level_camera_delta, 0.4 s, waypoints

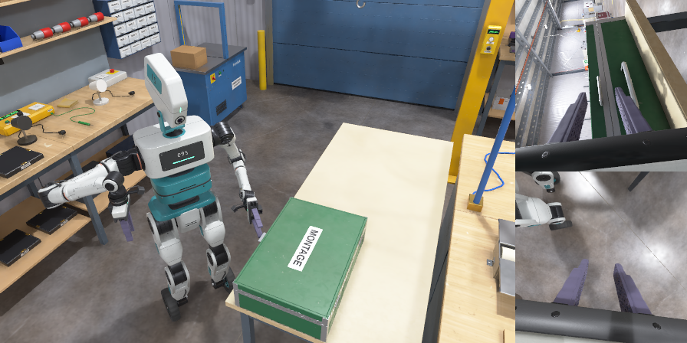R -554 1052 1115, 0 100 0, 18 0 -98, 45. L -39 1207 1273, 24 1 -97, 0 100 1, 50. Base. Camera 1319, -2 57 82, 100 4 0

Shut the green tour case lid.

L490488540500500500501 B500500500
